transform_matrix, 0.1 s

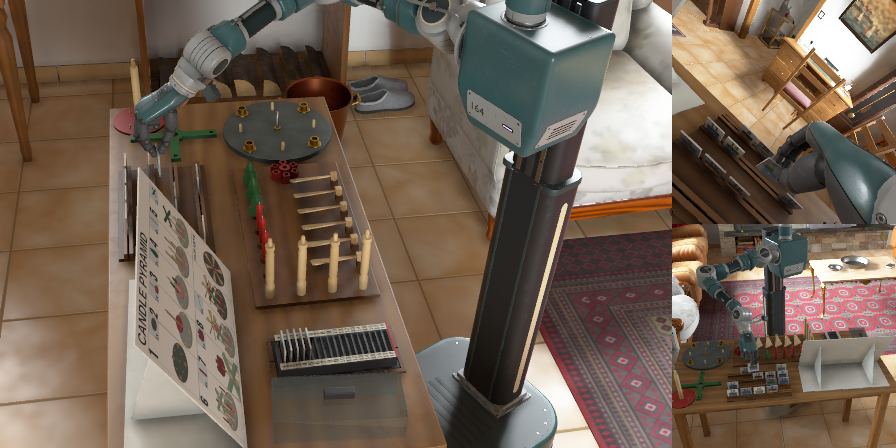R 523 -484 149, 6 -3 -100, 97 -25 7, 0, tips 15 39 124, 23 54 125, 6 52 125, -10 40 61, -21 40 56. Base. Camera 1134 878 1155, -48 -61 -63, -81 59 5
matrix: 0.247 0.967 0.063 0.523 0.969 -0.246 -0.027 -0.484 -0.010 0.068 -0.998 0.149; gripper: 0.000; thumb: 0.015 0.039 0.124; index: 0.023 0.054 0.125; middle: 0.006 0.052 0.125; ring: -0.010 0.040 0.061; little: -0.021 0.040 0.056
base: 0.000 0.000 0.000

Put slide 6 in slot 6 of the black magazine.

matrix: -0.084 0.995 0.058 0.522 0.996 0.085 -0.006 -0.423 -0.011 0.058 -0.998 0.176; thumb: 0.016 0.046 0.122; index: 0.023 0.050 0.123; middle: 0.006 0.048 0.123; ring: -0.010 0.040 0.060; little: -0.020 0.040 0.054
